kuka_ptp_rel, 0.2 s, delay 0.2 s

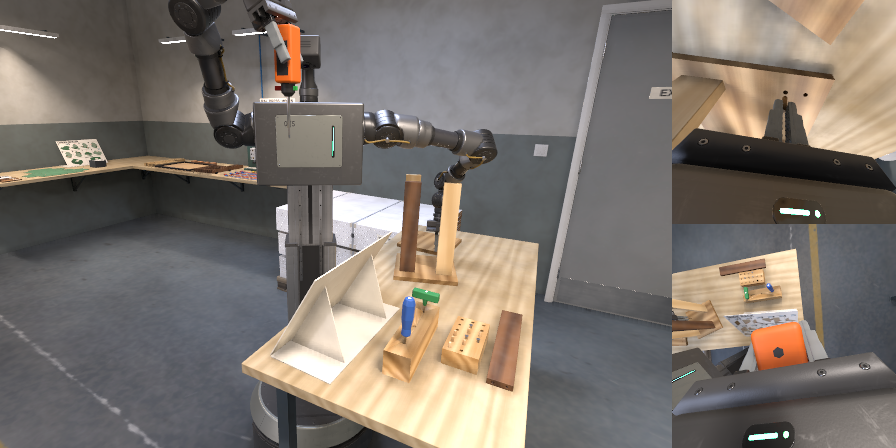R joints 146 8 -110 67 -71 55 100, 540 -38 733, 20 38 -90, 88 -47 0, 42. L joints -32 82 -102 104 58 -8 51, -69 542 62, 23 -9 -97, 38 92 1, 6. Torso joints 880. Base. Camera 1366 -4 636, -95 7 -30, 7 100 1

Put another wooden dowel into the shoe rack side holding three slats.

R: PTP_REL {A1 -0.02, A2 -0.06, A3 -0.04, A4 -0.07, A5 0.01, A6 0.03, A7 -0.02}
R: GRIP(31.8)
L: PTP_REL {A1 0.31, A2 -0.71, A3 0.34, A4 -1.06, A5 -0.67, A6 -0.05, A7 0.49}
L: GRIP(0.0)
